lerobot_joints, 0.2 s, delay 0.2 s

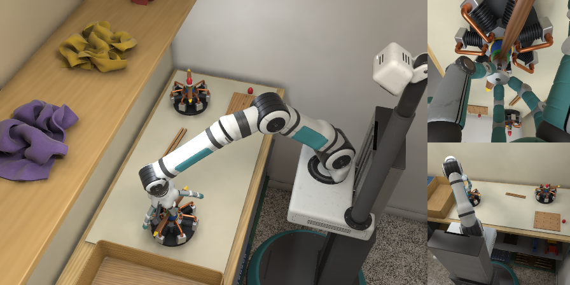R joints -33 40 80 -13 71 85, 578 269 174, -4 -29 -96, 69 -70 18, 27, tips 0 -20 145, 110 -35 131, 13 19 146, -13 18 145, -110 -36 131. Torso joints 729. Base. Camera 172 1082 1487, 19 -64 -74, -96 -28 0
{"j1.pos": -32.7, "j2.pos": 40.5, "j3.pos": 80.2, "j4.pos": -13.3, "j5.pos": 71.1, "j6.pos": 85.3, "grip.pos": 17, "thumb_x.pos": 0.0, "thumb_y.pos": -20.5, "thumb_z.pos": 145.4, "index_x.pos": 109.7, "index_y.pos": -35.4, "index_z.pos": 130.8, "middle_x.pos": 13.3, "middle_y.pos": 18.5, "middle_z.pos": 145.8, "ring_x.pos": -12.6, "ring_y.pos": 17.8, "ring_z.pos": 145.5, "little_x.pos": -109.7, "little_y.pos": -35.7, "little_z.pos": 130.6, "t1.pos": 728.7, "forward.pos": 0.0, "left.pos": 0.0, "turn_left.pos": 0.0}

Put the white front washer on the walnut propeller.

{"j1.pos": -33.7, "j2.pos": 44.5, "j3.pos": 75.4, "j4.pos": -15.2, "j5.pos": 76.5, "j6.pos": 86.1, "grip.pos": 8, "thumb_x.pos": 0.0, "thumb_y.pos": -14.7, "thumb_z.pos": 142.7, "index_x.pos": 109.8, "index_y.pos": -35.4, "index_z.pos": 131.0, "middle_x.pos": 9.6, "middle_y.pos": 13.9, "middle_z.pos": 143.4, "ring_x.pos": -9.4, "ring_y.pos": 13.8, "ring_z.pos": 143.4, "little_x.pos": -111.1, "little_y.pos": -36.2, "little_z.pos": 129.4, "t1.pos": 728.7, "forward.pos": 0.0, "left.pos": -0.2, "turn_left.pos": 0.0}
